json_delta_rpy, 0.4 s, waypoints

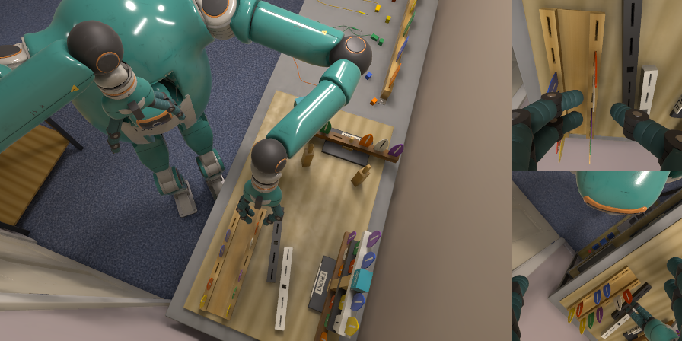R 263 -16 380, 0 0 -100, -19 98 0, 126, tips 0 -75 146, 12 74 147, -12 74 147. L 480 140 154, 25 -21 -95, 67 75 1, 25, tips 0 22 145, 12 -21 146, -12 -21 147. Base. Camera 664 57 985, -34 14 -93, 41 91 -1

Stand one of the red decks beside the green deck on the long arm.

{"right": {"position": {"x": -0.1, "y": 0.3, "z": 0.0}}, "left": {"position": {"x": 1.8, "y": -4.2, "z": -22.6}, "rotation": {"roll": -0.9, "pitch": -0.8, "yaw": -0.8}, "thumb": {"thumb_x": 0.0, "thumb_y": -0.5, "thumb_z": 0.0}, "index": {"index_x": 0.0, "index_y": -0.1, "index_z": -0.1}, "middle": {"middle_x": 0.0, "middle_y": 0.0, "middle_z": -0.1}}, "base": {"forward": -0.1, "left": -0.1, "turn_left": 0.0}}
